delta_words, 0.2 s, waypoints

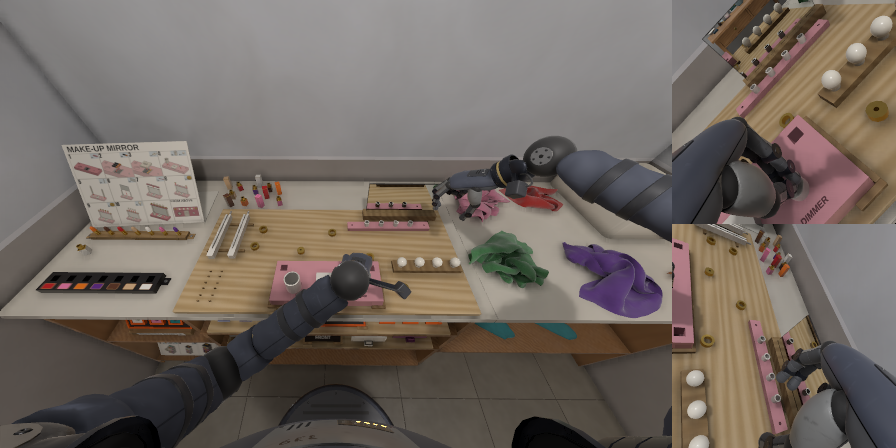R 306 420 430, 0 100 1, -77 -1 64, 54, tips 15 13 124, 23 82 126, 6 81 125, -10 41 66, -21 39 59. L 71 575 303, 1 100 1, -26 1 -97, 0, tips 15 -43 123, 23 -48 125, 6 -47 123, -10 -40 65, -21 -39 59. Base. Head 0 48. Camera 1456, 0 74 67, 100 0 0

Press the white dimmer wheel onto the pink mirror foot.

R right 1 down 1 away 2 tipaway 0 close 1t500500500m500500500r500500500l500501499 L left 2 down 18 tipnear 1t510449458i492528482m497525481r500500497l501500498 B500500500
